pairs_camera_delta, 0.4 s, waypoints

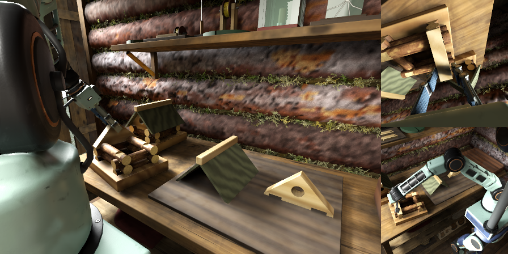R -305 -5 814, 41 65 63, -71 -20 67, 44. Base. Camera 391, -1 -96 -29

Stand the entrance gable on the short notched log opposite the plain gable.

position x=+5 y=-45 z=-13 rotation rx=+0.4 ry=-0.1 rz=+0.1 | base forward=+0 left=+0 turn_left=+0.0
